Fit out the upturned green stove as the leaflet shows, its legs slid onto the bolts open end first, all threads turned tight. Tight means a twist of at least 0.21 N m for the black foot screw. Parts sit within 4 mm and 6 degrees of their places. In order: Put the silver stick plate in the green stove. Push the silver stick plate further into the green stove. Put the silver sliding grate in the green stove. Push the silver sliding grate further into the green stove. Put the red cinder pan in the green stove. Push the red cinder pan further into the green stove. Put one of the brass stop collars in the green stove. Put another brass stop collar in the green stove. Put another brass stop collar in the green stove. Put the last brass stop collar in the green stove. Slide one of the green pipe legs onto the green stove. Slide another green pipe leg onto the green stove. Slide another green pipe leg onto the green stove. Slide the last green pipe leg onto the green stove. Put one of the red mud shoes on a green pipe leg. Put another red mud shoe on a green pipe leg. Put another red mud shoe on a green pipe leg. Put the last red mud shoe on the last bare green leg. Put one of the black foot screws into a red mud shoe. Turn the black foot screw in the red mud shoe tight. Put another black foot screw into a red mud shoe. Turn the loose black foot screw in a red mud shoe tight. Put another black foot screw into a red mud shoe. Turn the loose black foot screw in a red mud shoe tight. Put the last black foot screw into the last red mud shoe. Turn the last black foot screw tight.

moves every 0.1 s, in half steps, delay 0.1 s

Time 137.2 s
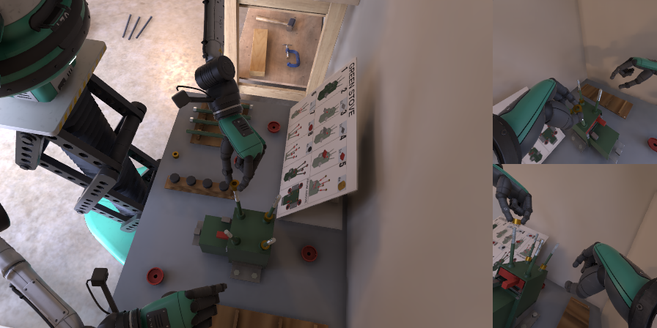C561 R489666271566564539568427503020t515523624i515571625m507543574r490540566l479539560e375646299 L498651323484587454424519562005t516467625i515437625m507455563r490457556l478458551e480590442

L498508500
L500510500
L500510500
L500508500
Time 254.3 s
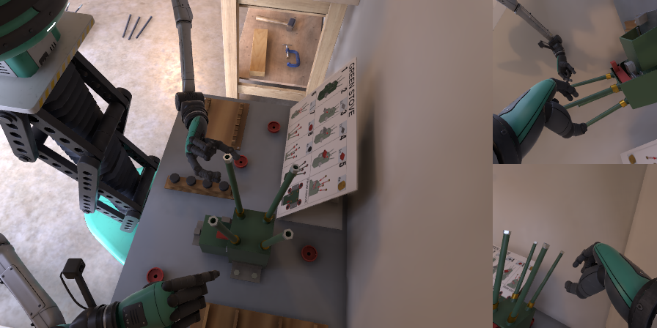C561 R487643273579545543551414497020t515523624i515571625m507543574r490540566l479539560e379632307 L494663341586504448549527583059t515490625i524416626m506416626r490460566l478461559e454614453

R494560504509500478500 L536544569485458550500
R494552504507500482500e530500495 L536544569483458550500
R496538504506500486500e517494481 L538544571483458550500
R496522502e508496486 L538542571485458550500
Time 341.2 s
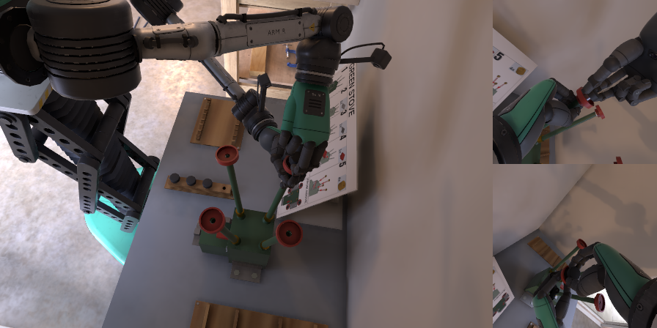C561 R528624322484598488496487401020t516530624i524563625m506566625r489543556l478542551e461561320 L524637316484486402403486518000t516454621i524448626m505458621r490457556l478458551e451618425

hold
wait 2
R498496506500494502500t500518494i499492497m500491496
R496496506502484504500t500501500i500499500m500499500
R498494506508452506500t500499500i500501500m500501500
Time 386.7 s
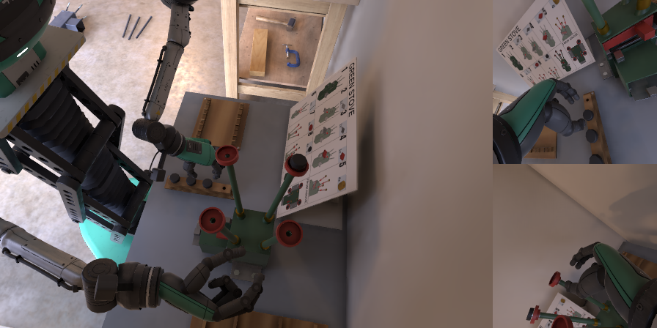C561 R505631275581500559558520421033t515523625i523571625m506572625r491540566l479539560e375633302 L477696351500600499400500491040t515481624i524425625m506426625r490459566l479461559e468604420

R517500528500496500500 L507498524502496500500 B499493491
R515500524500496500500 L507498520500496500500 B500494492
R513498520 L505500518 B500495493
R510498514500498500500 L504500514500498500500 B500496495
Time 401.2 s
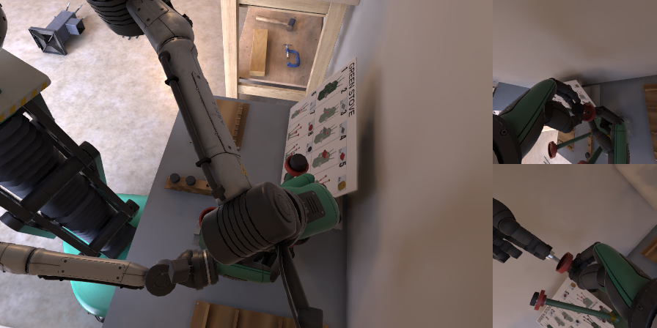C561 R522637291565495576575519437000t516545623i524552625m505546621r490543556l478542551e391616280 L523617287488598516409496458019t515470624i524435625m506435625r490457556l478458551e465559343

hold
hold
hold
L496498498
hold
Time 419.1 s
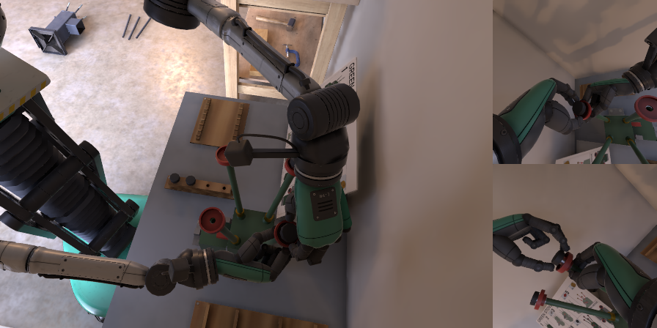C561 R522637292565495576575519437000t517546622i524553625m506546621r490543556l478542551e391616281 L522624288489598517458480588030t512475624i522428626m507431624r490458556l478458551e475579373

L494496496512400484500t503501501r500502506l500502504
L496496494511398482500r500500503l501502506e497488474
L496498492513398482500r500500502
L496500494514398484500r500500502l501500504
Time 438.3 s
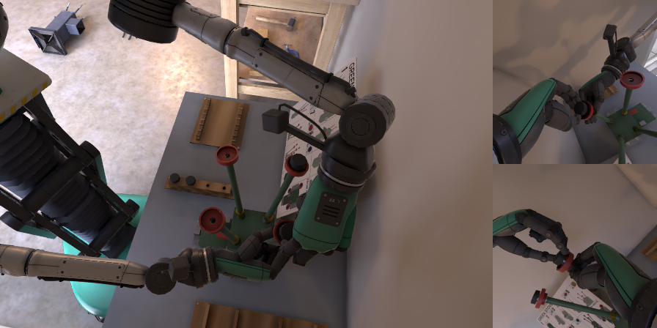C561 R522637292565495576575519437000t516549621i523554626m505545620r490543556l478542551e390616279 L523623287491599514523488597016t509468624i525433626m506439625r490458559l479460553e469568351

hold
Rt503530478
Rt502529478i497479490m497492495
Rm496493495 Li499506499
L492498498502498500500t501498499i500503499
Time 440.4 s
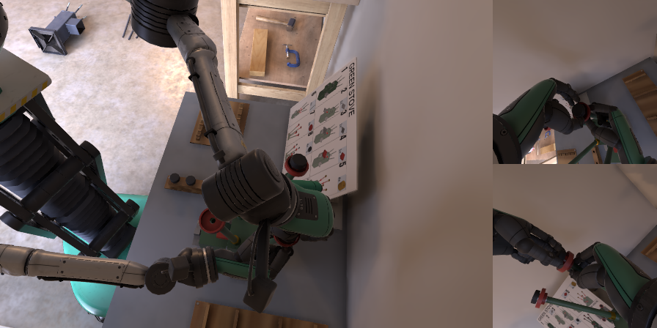C561 R522637292565495576575519437000t517549621i525554626m505545620r490543556l478542551e390616279 L522624287489598515404493474031t514477625i524430625m506430625r490460566l479461559e468576352

L492498496508458494500
L492500496508462494500
L492500494506464494500
L492498496504474496500
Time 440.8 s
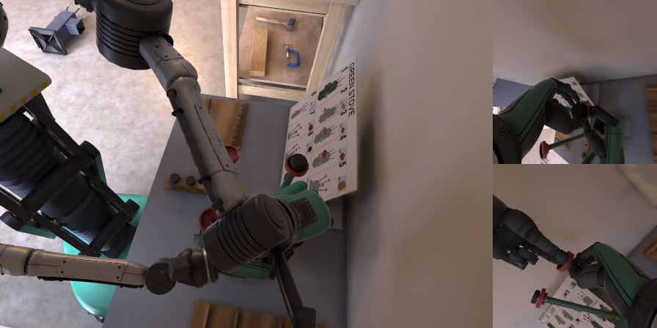C561 R522637293565495576575519437000t517549621i525554626m505545620r490543556l478542551e390616279 L522624287489598516414498449031t515477625i524430625m506430625r490460566l479461559e459571338

hold
hold
hold
Lt501499499
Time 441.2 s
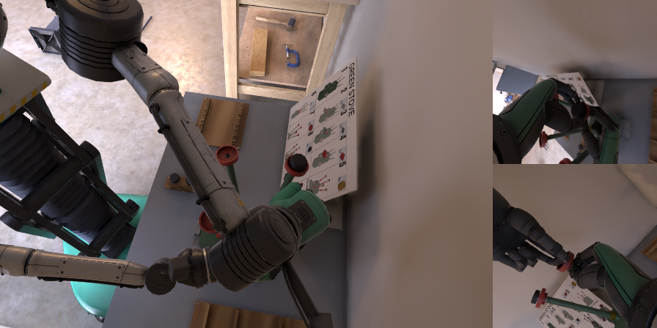C561 R522637293565495576575519437000t517549621i525554626m505545620r490543556l478542551e390616279 L522624288488598515418499443031t515476625i524430625m506430625r490460566l479461559e456570335

hold
L492496494
L492496494
hold
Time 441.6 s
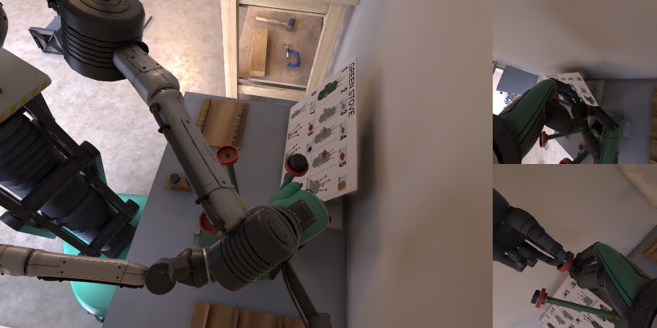C561 R522637293565495576575519437000t517549621i525554626m505545620r490543556l478542551e390616279 L522624287489598516418499443030t516476624i524430625m506430625r490460566l479461559e457570335

Lt499501500
hold
Li500501500m500501500
Lt500497501i500505500m500504501
L492496496t500494501
L492496496500506500500t500496500i500505500m500499500e523500523
L494498496498516502500t500499500m500502499
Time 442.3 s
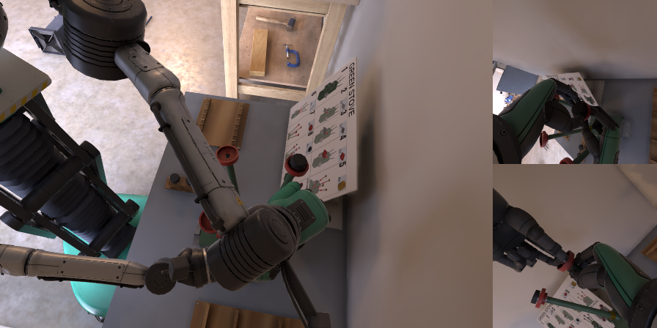C561 R522637293565495576575519437000t517549621i525554626m505545620r490543556l478542551e390616279 L522624287489598516416499446026t515474625i524434626m506431626r490460566l479461559e459570337

L496498496496534504500t501486496i499507498m500509497r500500499
L494496496494554508500t503470489i498514495m500517494r500500497l500500498
L494496496492564510500t505456479i497521492m499523490
L496496496490576514500i497521492r500500497l501500497e545506589
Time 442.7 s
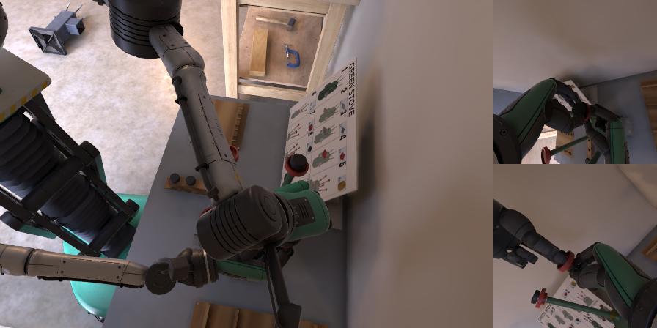C561 R522637293565495576575519437000t517549621i525554626m505545620r490543556l478542551e390616279 L522624288490598516403493477023t517473624i524435625m506433625r490460564l479460558e469574353

L496498494488592516500t503458479i497522491r500500497
L496498494486600516500t502458479i497523491r500500497l501499498
L494498490487602518500m502517491r500500497l500500498
L492498486487602520500t503462482i497523492m502514493r500500497l500500498
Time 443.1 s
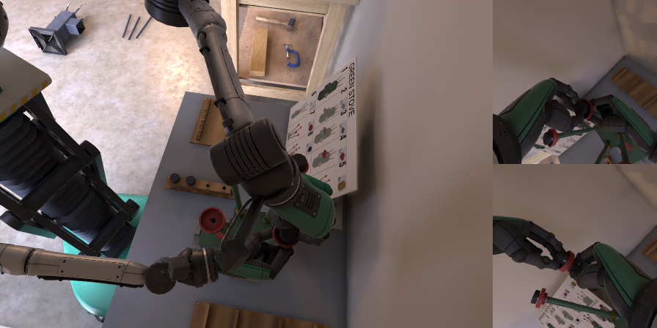C561 R522637293565496576575519437000t517550621i525554626m505545620r490543556l478542551e390616279 L522624289490598517413483547009t510464622i525432626m505448620r491460560l479460555e476575372

L492498486487604520500t509470487i496525492m500505499l500500498
L488498486487602518500t510478491i496522493m500503500r500499498l500499498
L486498488489598518500t510484495i496520494m500501501r499499498l500499498
L484498488490582514500t510492498i497516495m501497502l500499498
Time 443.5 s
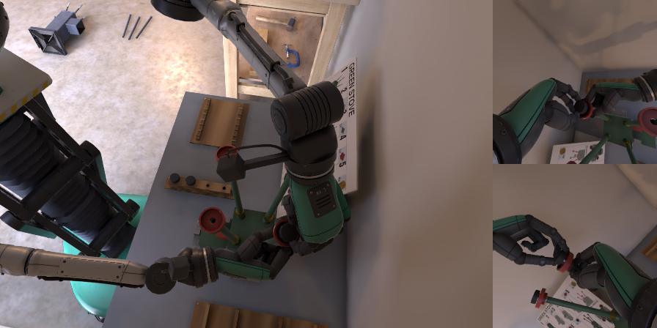C561 R522637293565496576575519437000t517549621i525554626m505545620r490543556l478542551e390617279 L523624289490598516471482594008t510463622i525431627m506448621r490459558l479459552e476577373

L482498489492558510500t509496499i498514496m500494503r499499498
L482498491496542508500t508498500i498512497m501491504l500499499
L480498493498538508500t507499500i499511497m501490504r500498500
L480498493498540508500t506499501i499510498l500500501
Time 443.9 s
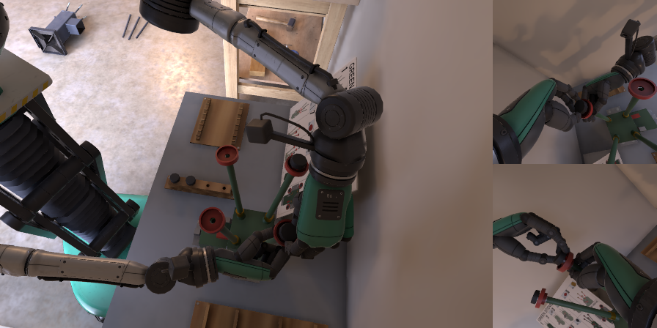C561 R522637293565496576575519437000t517549621i525554626m505544620r490543556l478542551e390617279 L524624288490598515511486598012t513466623i524430627m506446621r490458556l478458551e473574362

L478500495498534508500t506498500i499512498m501492504r500499501
L478500495500518506500t503493498i498513497m500496502
Lt503495498i498512497m501495502
Lt503497499i498510498m501494503
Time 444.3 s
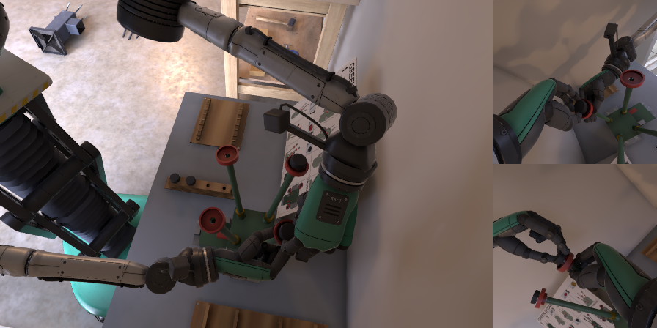C561 R522637293565496576575519437000t517549621i525553626m505544620r490543556l478542551e390617279 L524624288490598515522488597012t512466623i525431627m505447621r490457557l478459552e470569353

hold
Lt503493498i499512497m501496502
L490494496500500498500t504491498i499513497
Lr500500499l500500499
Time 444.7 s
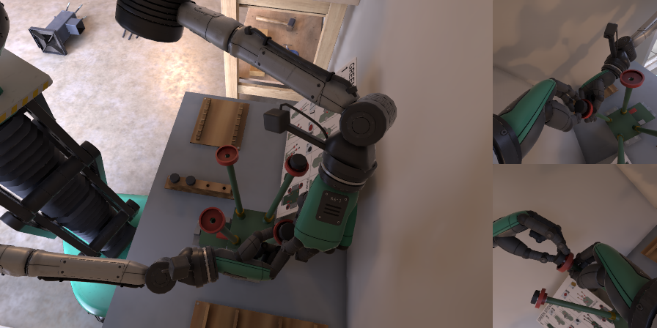C561 R522637293565496576575519437000t517549621i525554626m505544620r490543556l478542551e390617279 L524624287491599514522488597012t512466623i525431627m506446621r490457557l478459552e470570353

Lm500497502
L488496496502500502500t503492498m500498501r500499499
L488496496
L492496496500500498500
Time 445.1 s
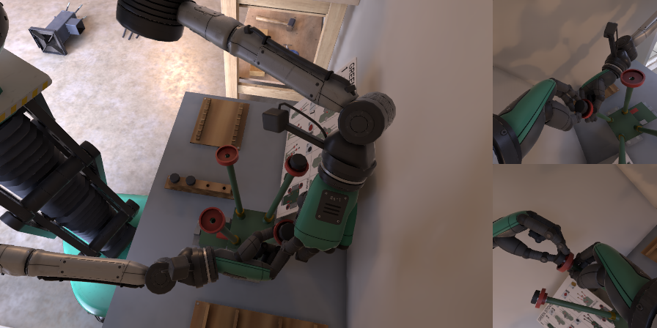C561 R522637293565495576575519437000t517549621i525554626m505544620r490543556l478542551e390617279 L524624287492599514522488597012t512466623i525431627m506446622r490457556l478459551e470570353

hold
Rt504531479i494478489
Rt503530478i495479489
Rt504531478i494478489m499492495 L494496496500500500500
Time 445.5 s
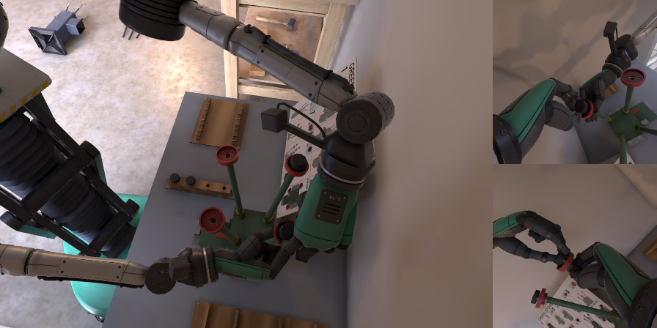C561 R522637293565495576575519437000t516549621i523554626m505544620r490543556l478542551e390616279 L524624287493599513523489597012t513466623i526431627m506446622r490457556l478459551e471571355

Rt504530478i496478489
hold
Rt503529479i496479490 L492496496
Ri496478489 L490496496502500500500t502495498i498509498m500500501
Rt503530479 L484498498506496504500t501498500i499503500m500501500
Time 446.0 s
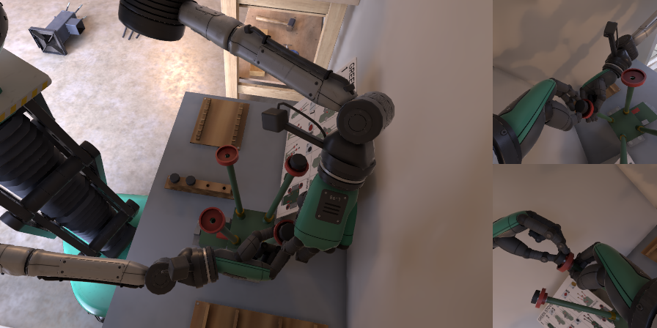C561 R522637293565495576575519437000t517549620i522555626m506545619r490543556l478542551e390616279 L524624287493599513523489597013t513466623i526431627m506445622r490457556l478459551e471571355

Ri497477489 L480500499508488506500t501500500i500499500m500499500
Rt504531480i496477489 L482498499508470502500t501501500i500498500m500498500
L482496499508454496500t502502500i500498500m500497500
L480496499508448492500t502502500i500497500m500497500
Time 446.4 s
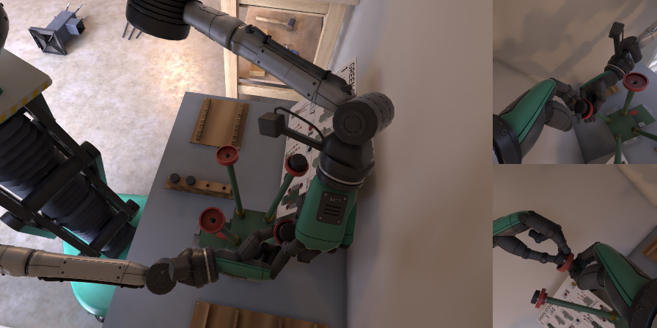C561 R522637293565496576575519437000t517549620i524554626m506544619r490543556l478542551e390617279 L523624288490598516502484599018t512468624i525429627m505442623r490457556l478459551e474575364

L482496495508444492500t502506500i500496499m501492500r500501502l500500501
Rt504532480 L486498492510428490500t502507500i499499498m501491501r500502503l501501504
L486498490512410486500i499502499m502490502r500504505l501501503
L490498492512400484500m501492502r500502506l501502505e504490512
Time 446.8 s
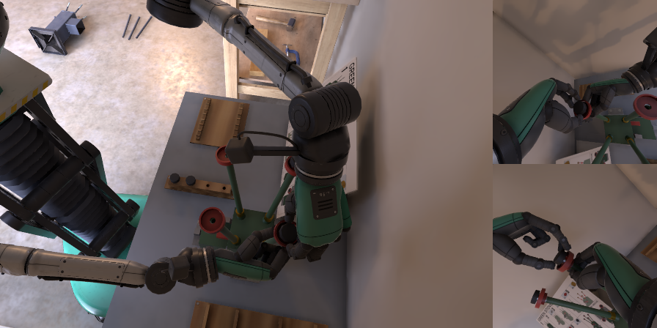C561 R522637293565496576575519437000t517549621i524554626m506545620r490543556l478542551e390616279 L522624288489598517458480589029t514474624i525427626m506433624r490458558l478459553e476578374

L494498494511396482500t500501501i499503500m501498501r500500504l500500503
L494498494513398482500r500499503l500500503
L492498492513398482500m500502500r500500502l500500502
L494498492513398482500r500500502
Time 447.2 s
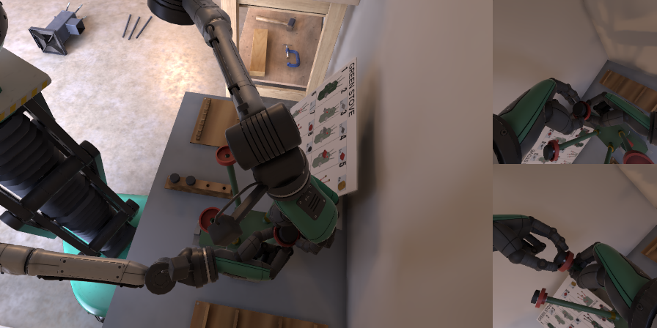C561 R522637293565495576575519437000t517550621i524554626m506545620r490543556l478542551e390616280 L522624288488598515407484533031t515476625i524430626m507429625r490459564l478460557e474576367

L494496492514402484500r500500502
L492498494512424488500l501500501
L490498496510448490500
L492500496508460492500
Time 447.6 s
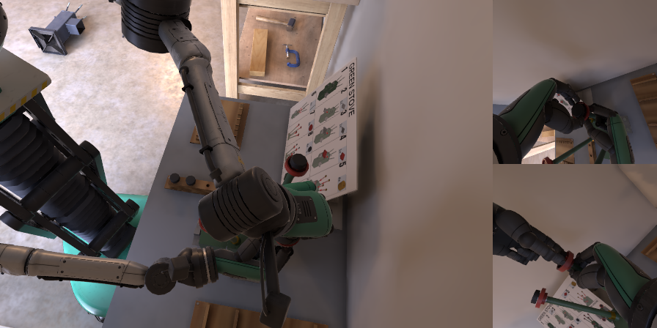C561 R522637293565495576576519437000t517549621i524554626m506545620r490543556l478542551e390616280 L522624287489598515406494466031t514476625i524430626m507430625r490460566l479460559e467574349

L494500496508462494500l500501501
L492500494508464494500
L490500494506474496500
L492498496
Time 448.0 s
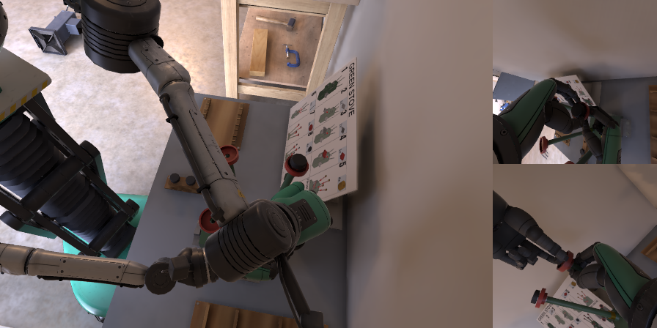C561 R522637293565495576575519437000t517550621i524554626m506545620r490543556l478542551e390616280 L522624287489598516417499445031t514476625i524430626m507430625r490460566l479461560e455569334

L494498498500498498500m499500501
hold
hold
Lt501498500i500502500m500500501
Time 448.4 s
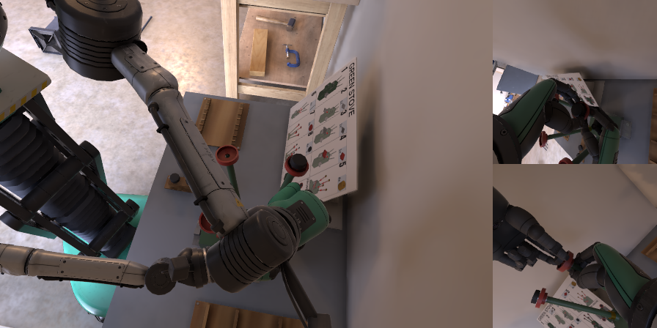C561 R522637293565495576575519437000t517550621i524554626m506545620r490543556l478542551e390616279 L522624287489598515418500442030t514476625i524430626m506431625r490460566l479461560e456570335

L494498496t501494500i500506500m500504501
L496498498500506502500t500494500
L496498498498518504500t500499500i500506500m500505500e539510545
L496498496494538506500t501490498i500505499m500503499l500500499
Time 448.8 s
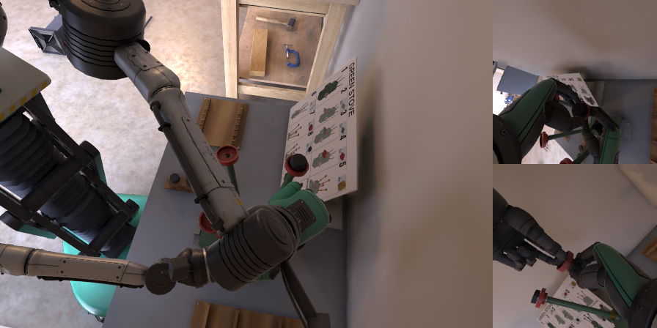C561 R522637293564495576576519437000t517550621i524555626m506545620r490543556l478542551e390616280 L522624287489598516415499448024t515475625i524435626m506435626r490460566l479461560e460571339

L496498498492556508500t502473491i498512496m500509496r500500498l500499498
L494498498492566510500t504459481i497518492m500515492r500500497l501500497
L496496498490578512500t504458480i497520492m500515492r500500497l501499497
L496496498488592516500i497522491m499516492r500500497
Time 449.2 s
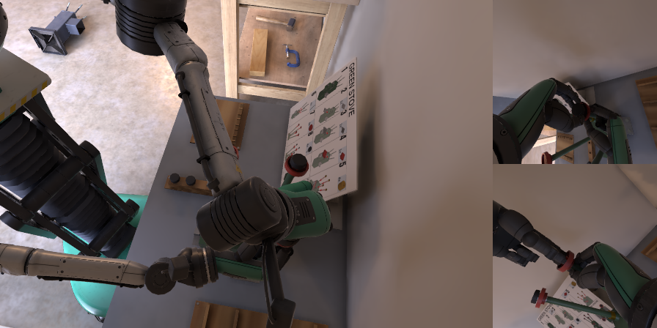C561 R522637293565495576575519437000t517550621i524555626m506545620r490543556l478542551e390616280 L522624287489598516401490494021t517472624i523434626m507437624r490460563l479461557e472575358

L498496500488600516500t503458480i497524491m499517492r500500497l501500498
L498496500488604516500t502461482i497523492m499516493r500500497l500500498
L498496498486604516500t500463484i498522492m500514494r500500497l500500498
L498496498487604518500t498468487i497519494m499512495l500500498e505502532
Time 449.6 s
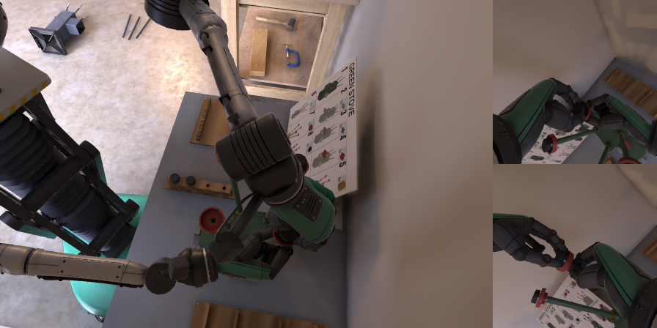C561 R522637293565495576575519437000t517550621i524554626m506545620r490543556l478542551e390616280 L521624288489598516426481564020t519471625i525434626m506437625r490460560l479460554e476578374

L496496500486602516500t497472489i497516494m499511495r500499497l500499498
L496496500488598516500t496477492i497514496m500509497l500499498
L496496498490580512500t496480493i498514496m500508497
L496496498492558508500t496478492i498517494m500510496r499499499l500499499
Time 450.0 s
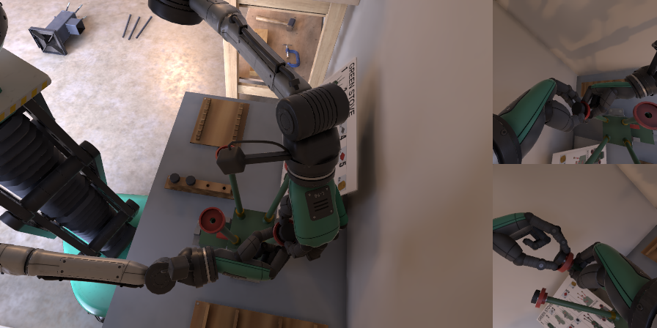C561 R522637293565495576575519437000t517549621i524554626m506545620r490543556l478542551e390616280 L522624288489598516481482596021t518470624i524433626m506435625r490459557l479459552e475577370

L496496500494546508500t497476492i497518494m500511496l500499499
L496498500494542508500t498473490i497520493m500513495r500499499
L496498498496540506500t499469487i497522492m500515493r500499499
L494498498498528504500
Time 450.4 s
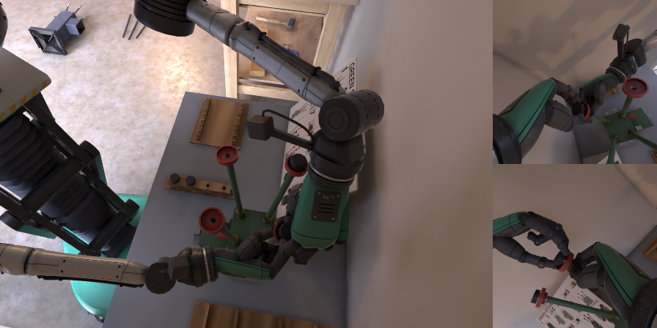C561 R522637293565495576575519437000t517549621i524554626m506545620r490543556l478542551e390616280 L522624288488598515515486598020t517470624i524434626m506435625r490458556l478458551e471572357

Lt498470488i497520493r500499499
hold
hold
L496498498500496498500t499483495i498511497m500509497
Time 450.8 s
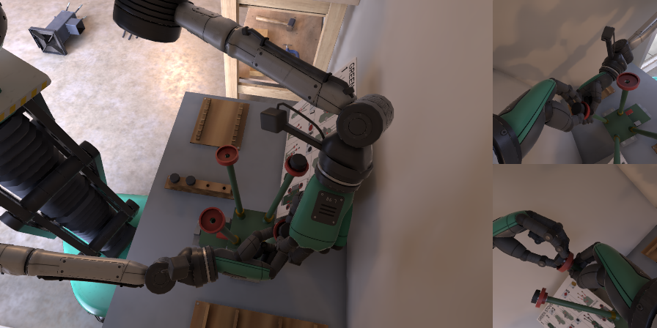C561 R522637293565495576575519437000t517549621i524554626m506545620r490543556l478542551e390616280 L522624288489598516523487596020t516470624i525435626m506435625r490457556l478458551e470570352

L496498498502488496500t501498500i500501500m500501500
L496496498504472494500t501501500i500499500m500499500
L496496498506454492500t500501500i500499500m500499500
L494496498506446490500t500502499i500499499m500499499
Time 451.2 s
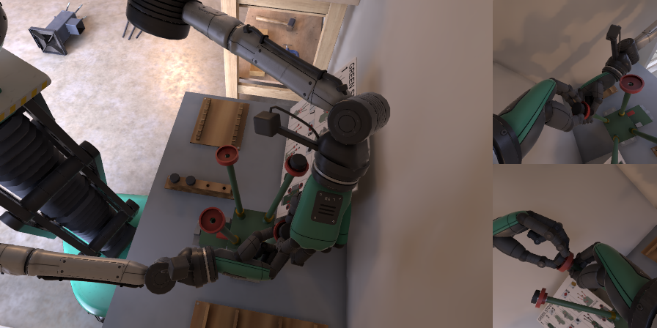C561 R522637293565495576575519437000t517549621i524554626m506545620r490543556l478542551e390616280 L522624288489598516503484599024t517472625i526432626m506432626r490457556l478458551e474576364

L494496496506440490500t500503499i499498499m500499499e514512560
L496494494510424488500t500505500i499497499m500497499r500501502l500501501
L494494494512408484500t499504500i498498500m500497500r500502506l501502505
L492496492511400482500i498500500m500499500r500501504l500501504
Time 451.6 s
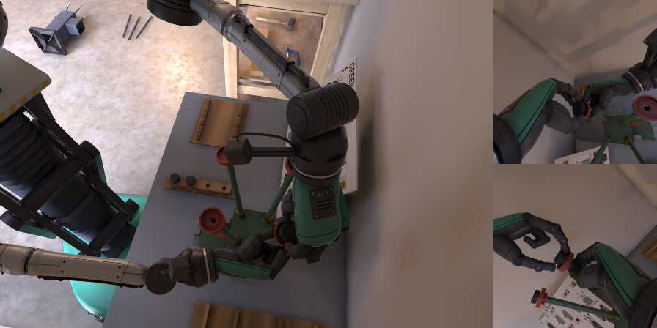C561 R522637293565495576575519437000t517550621i524555626m506545620r490543556l478542551e390616280 L522624288489598516448480583031t516476624i525429625m506429625r490458558l478459553e476577375

L492496492511398482500i499501500r500502504l500501503
L492496492512398484500t499500500m500501500r500501505l500500502
L492498492514398484500e484486432
L492498492516398484500l500500502e473482411
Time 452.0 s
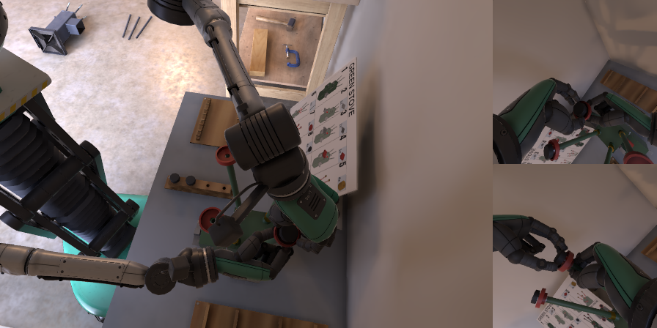C561 R522637293565495576575519437000t517550621i525555626m506545620r490543556l478542551e390616280 L522624288488598515404485522031t515477624i524430625m506430625r490460564l478460556e474575366

L494496492513404482500r500500502e463486401
L492498494512426486500l500500502e461488413
L490498496510448492500
L492498496508458494500l501501502
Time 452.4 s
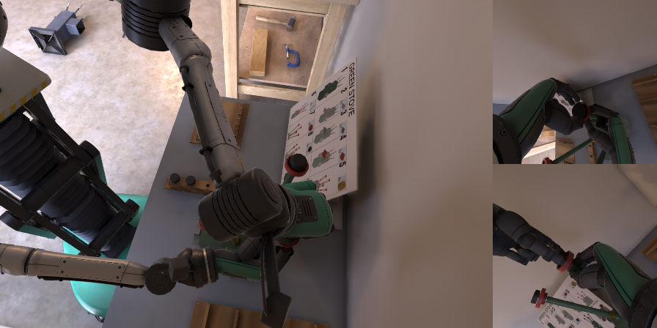C561 R522637293564495576576519437000t517550621i524555626m506545620r490543556l478542551e390616280 L522624288489598515406495465032t515477624i524430625m506430625r490460566l478460558e467573349

L492500494506460494500
L490500494506464494500
L490498496504478496500
hold
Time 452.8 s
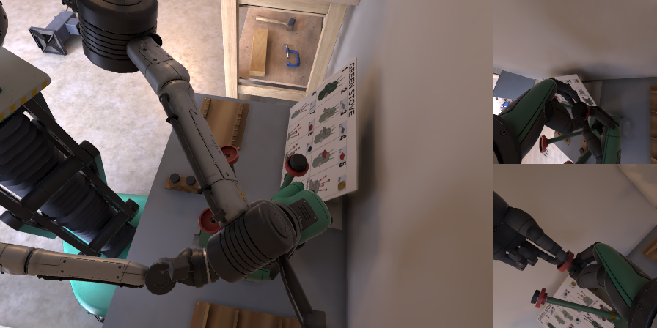C561 R522637293565495576576519437000t517550621i524555626m506545620r490543556l478542551e390616280 L522624287488598515417499444032t515477624i524430625m506429625r490460566l479461560e457569335

Li500501500m500501500
hold
L494498496502500498500t500498500i500502500m500502500
L494498494t500496500i500505500m500505500
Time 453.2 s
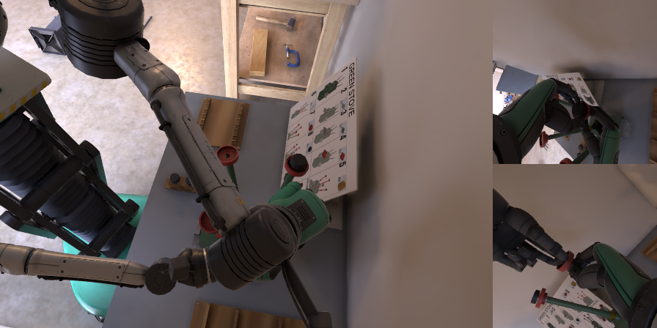C561 R522637293565495576575519437000t517550621i524555626m506545620r490543556l478542551e390616280 L522624288489598516418500443030t515476624i524431625m506430625r490460566l479461560e457569335

Lt500496500
L494496494498508500500t500501500i500505500m500500499
L494496494498520502500t500499500i500501500m500502499e545508549
L496498494496536506500t501488497i499505498m500507497r500500498l500500499
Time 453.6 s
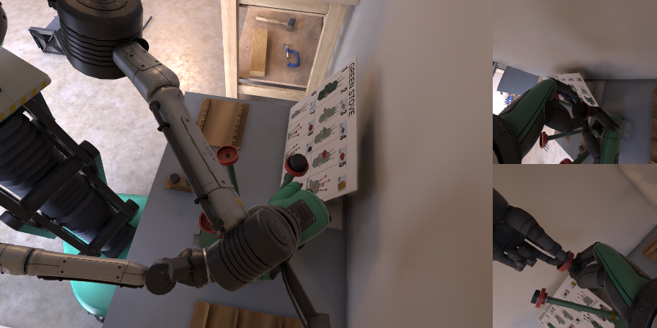C561 R522637293564495576576519437000t517550621i524555626m506545620r490543556l478542551e390616280 L522624288490598516416500446028t515476624i524434626m506431625r490460566l479461560e461570340

L494496494492552510500t503471491i498513496m499515495r500500497l500500497
L494496496492562510500t505458481i497520492m499522490l501500497
L494496494490574512500t504458480i497522492m499523490r500500497e545506591
L496496494488588514500i497522491m500523490r500500497l501499497
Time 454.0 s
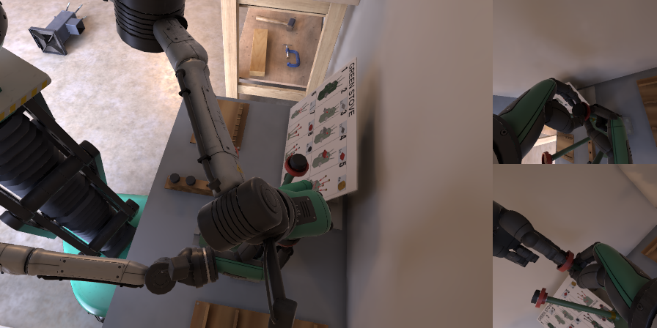C561 R522637293565495576575519437000t517549621i524554626m506545620r490543556l478542551e390616280 L522624288489598516401491492024t518473624i524434625m505432625r490460563l479461557e472572358

L496494494486598516500i497523491r500500497
L496494494487602518500t499460481m501522490r500500497l500500498
Rt504532479 L494496492487602518500r500500497l500500498e512504554
L492496492487602518500
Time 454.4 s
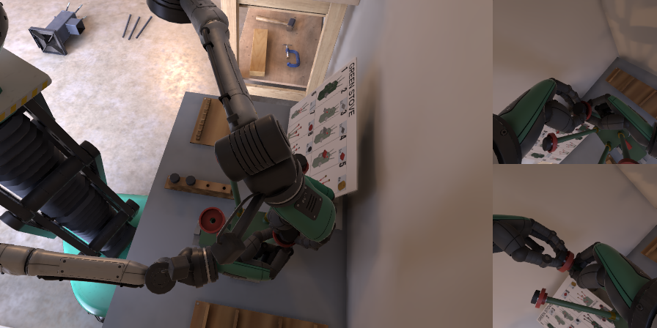C561 R522637293565496576575519437000t517549621i524554626m506545620r490543556l478542551e390616279 L522624288489598516418482554023t522472624i524434626m505433626r491460560l479461554e477574374

L494496494489602518500t496460481r500499498l500499498
L492496494488598516500
L492496496490568512500t495461481r499499499
L492496496496530506500
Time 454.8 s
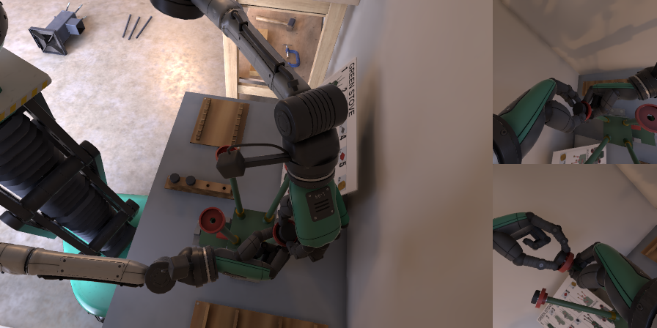C561 R522637293565495576575519437000t517549621i525554626m506545620r490543556l478542551e390616280 L522624288490598516476482595023t520471624i524434626m505432626r491460558l479460552e476576372

Lt495461481r499499499l500499499
hold
L492496498t499466485i497520492m500522489r500499499
R483504474 L494496498502498500500t498483495i499509497m501511496
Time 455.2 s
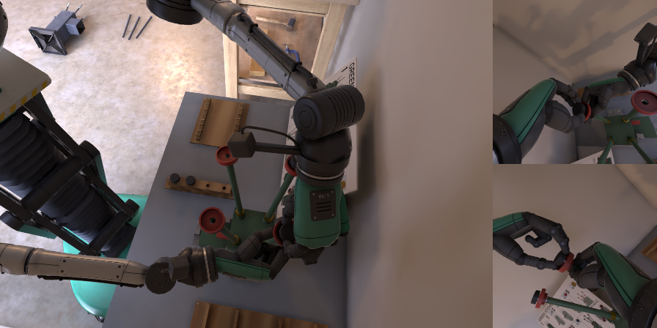C561 R522637293565495576575519437000t517549621i525554626m506545620r490543556l478542551e390616280 L522624288490598515483483597022t518471624i524435625m505431626r490459557l478459551e476576371

R481506471 L494496498502492500500t501500500i500499500m501500500r500501501l500501501
R479506469 L494494498506464496500t501501500i500499500m501499500r500501501
R479506467e485506478 L490494496512430490500t500502500i500499500m500498500
R477508467e485506476 L490494494514408484500t500502500i500499500m499498500e502502512
